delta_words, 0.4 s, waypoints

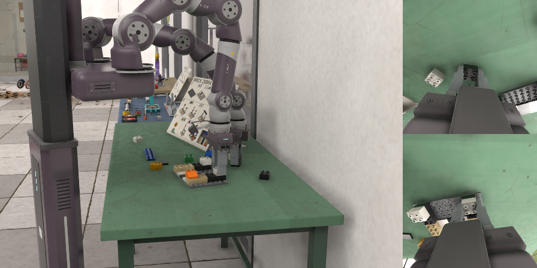R 57 434 1447, -1 100 0, 35 0 -94, 31. L 125 461 1634, 1 100 0, -33 0 -95, 31. Base. Camera 480, 0 22 98, 100 0 0

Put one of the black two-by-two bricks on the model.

R down 2 tipaway 0 close 31 L up 17 close 31 B500500500
